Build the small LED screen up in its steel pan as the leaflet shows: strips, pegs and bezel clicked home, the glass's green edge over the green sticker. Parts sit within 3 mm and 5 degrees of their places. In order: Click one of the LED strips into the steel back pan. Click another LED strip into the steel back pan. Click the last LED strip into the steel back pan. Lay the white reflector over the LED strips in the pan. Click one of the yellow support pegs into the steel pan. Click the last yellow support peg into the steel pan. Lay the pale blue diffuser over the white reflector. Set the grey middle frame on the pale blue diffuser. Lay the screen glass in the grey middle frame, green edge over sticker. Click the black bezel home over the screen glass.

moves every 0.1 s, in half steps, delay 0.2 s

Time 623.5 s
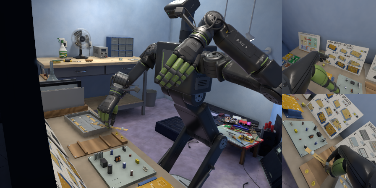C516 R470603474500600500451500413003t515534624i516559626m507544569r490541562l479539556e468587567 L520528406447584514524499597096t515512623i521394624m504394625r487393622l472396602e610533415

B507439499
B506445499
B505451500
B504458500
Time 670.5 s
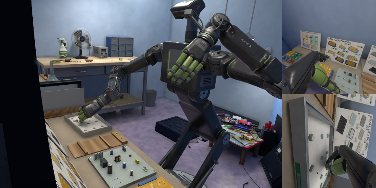C516 R424618519432567528463501407000t515539624i516553626m507543572r490540564l478539558e465568603 L529528420447584514524499597096t515512623i521394624m504394625r487393622l472396602e623532426

Rt501506498i501492498m500500498r500500499l501500499
Rt501508497i501490497m500500497r500500497l501500497
Rt501505498i501494498m500500497r500500498l501500498
R501492503t501503499i501497499
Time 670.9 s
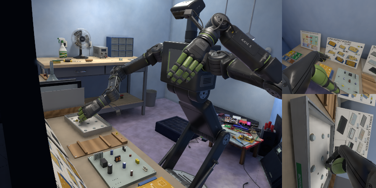C516 R424619519432567528463501407000t515540625i517552626m507543574r490540566l478539559e465568602 L529528420447584514524499597096t515512623i521394624m504394625r487393622l472396602e623532426

R501480503t500497500i499505501m500500501r500500501l500500501
R499470502497502497500t500491500i498515501m500500503r500500502l500500502
R497466503494504493500t500490500i498516501
R494470504490510487500i499511499r500500502
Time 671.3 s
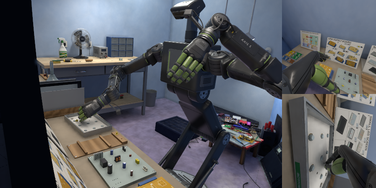C516 R424617519431567528463501407000t515538625i517550625m507543571r490540564l479539557e465567603 L529528420447584514524499597096t515512623i521394624m504394625r487393622l472396602e623532426

R493480506486514481500
R491486507483516478500t500499500
R490488509482516475500
R490490509482518475500
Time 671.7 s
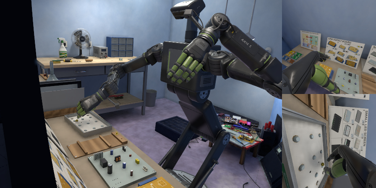C516 R424612519440575527457498410010t515529625i515564625m507544574r490540566l479539559e464565604 L529528420447584514524499597096t515512623i521394624m504394625r487393622l472396602e623532426

R490490509482518475500
R490490509482516475500
R491490507481516477500
R493490508481518477500
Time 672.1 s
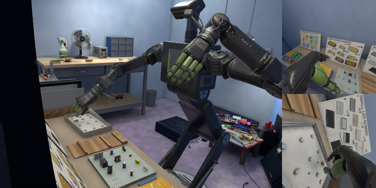C516 R422610520459588523445496417011t515528625i515565625m507544574r490540566l479539559e463564606 L529528420447584514524499597096t515512623i521394624m504394625r487393622l472396602e623532426

R492492510481518477500e498490510
R490492509482516475500
R490490509482516475500
R490490509481516477500
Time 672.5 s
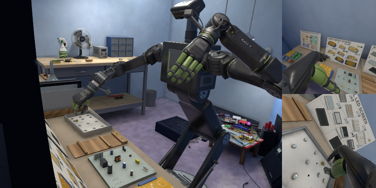C516 R421609521477596514434495425011t515528625i515565625m507544574r490540566l479539559e463562608 L529528420447584514524499597096t515512623i521394624m504394625r487393622l472396602e623532426

R490492509481516477500
R494494509488512482500
R498496506495506491500
hold
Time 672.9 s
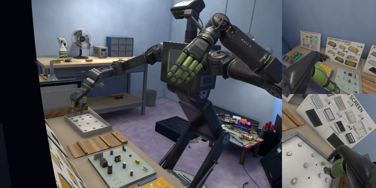C516 R419608522496600502425499434011t515528625i515565625m507544574r490540566l479539559e463561610 L529528420447584514524499597096t515512623i521394624m504394625r487393622l472396602e623532426

hold
R502500501499498502500t500503500
R498504499499486502500t500506499i500496500
R496506500500474500500t500506499
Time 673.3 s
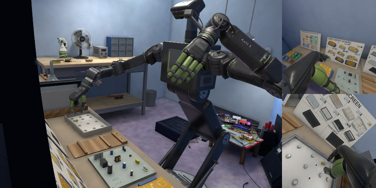C516 R419608523500600500423500436011t515528625i515565625m507544574r490540566l479539559e463561611 L529528420447584514524499597096t515512623i521394624m504394625r487393622l472396602e623532426

R491506501500468500500t500505500i500496500
R491508501500466500500i500496500
R492508499500468500500t500503500i500496500
R493508497499468502500t500504500i500496500
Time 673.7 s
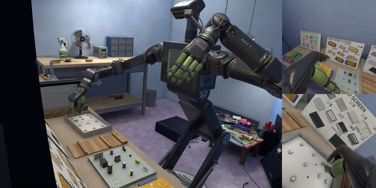C516 R418609522500600500434500425003t515534624i515561625m507544574r490540566l479539559e463560611 L529528420447584514524499597096t515512623i521394624m504394625r487393622l472396602e623532426

R494508498499468502500t500505500i500495500
R494508500500468500500t500504500i501495500
R493508501498466499500t500505500i501495500
R492508499498466499500t500504499i501496499r500500499
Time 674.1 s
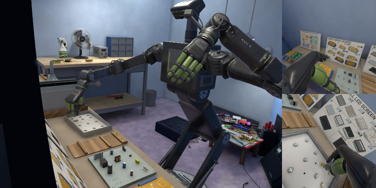C516 R416611522499600500454500411000t515539624i516556626m507544574r490540566l479539559e463560610 L529528420447584514524499597096t515512623i521394624m504394625r487393622l472396602e623532426

R492508499500468500500t500507498i501493498m500500497r500500497l500501498
R494506500502470501500t501505498l500500497
R497504501500480500500m500500497r500500497
Rm500500497r500500497l500501498
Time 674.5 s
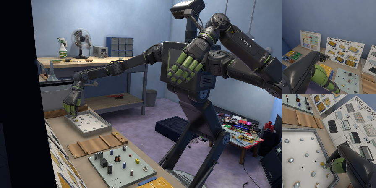C516 R414614521500600500477500403000t515542624i517553626m507544573r490540565l479539559e462560605 L529528420447584514524499597096t515512623i521394624m504394625r487393622l472396602e623532426

R501498503r500501498
Rt500505499i500496499m500500498
R501498503499502502500r500501499
R501504503501506503500i501496498
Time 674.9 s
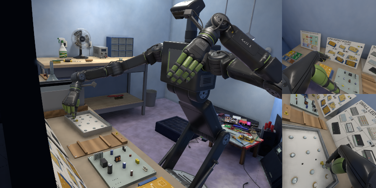C516 R413614521500600500486500401000t515541624i517552626m507544569r490540562l478540556e461560603 L529528420447584514524499597096t515512623i521394624m504394625r487393622l472396602e623532426

R503508503501510503500
R507508505t501505498i501495498
R507506503i501495499
R508502501
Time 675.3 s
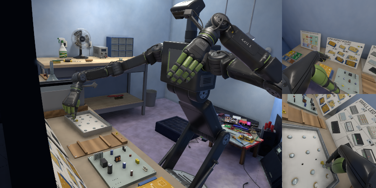C516 R413615521499600500482500402000t515542625i517553626m507544568r490541561l478540555e462561604 L529528420447584514524499597096t515512623i521394624m504394625r487393622l472396602e623532426

R512500498
R513496499
R513496499
R511496500t500504498i500496498
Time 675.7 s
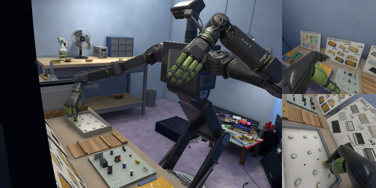C516 R415617521498600500481500402000t515541624i517552626m507544568r490541561l478540555e462561606 L529528420447584514524499597096t515512623i521394624m504394625r487393622l472396602e623532426

R513496499t501506498i501494498m500500499l501500499
R513496499r499500499
R513498499t501507498m500500499
R511496500m500500499r500501499l500500499e498494506
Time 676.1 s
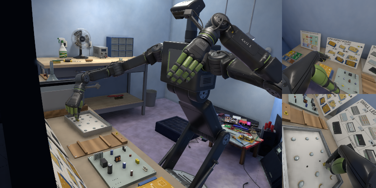C516 R418616521498600500481500402000t515541624i517552626m507544568r490541561l479540555e463561607 L529528420447584514524499597096t515512623i521394624m504394625r487393622l472396602e623532426

R511496500r500501499
R512496498i500493498
R513494499
R511490500
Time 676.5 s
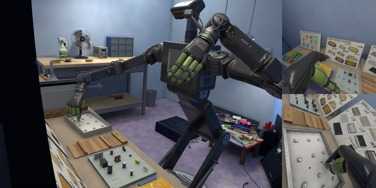C516 R420616521498600500481500402000t515542624i517552626m507544567r490542560l479540554e462561608 L529528420447584514524499597096t515512623i521394624m504394625r487393622l472396602e623532426

R506486500
R497478503t501507498
R490472504
R485472505t501506499i501495499
